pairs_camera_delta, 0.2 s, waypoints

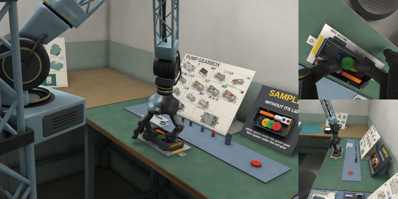R 46 141 1292, -6 94 34, -94 -17 29, 26, tips 0 -27 158, 30 96 176, 0 22 161, -30 95 176. Camera 579, 5 -95 -32

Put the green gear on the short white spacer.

position x=+0 y=+0 z=+0 rotation rx=+0.0 ry=+0.0 rz=+0.0 grip=-15 thumb thumb_x=+0 thumb_y=+3 thumb_z=-1 index index_x=+0 index_y=+0 index_z=+0 middle middle_x=+0 middle_y=-4 middle_z=-2 ring ring_x=+0 ring_y=+0 ring_z=+0
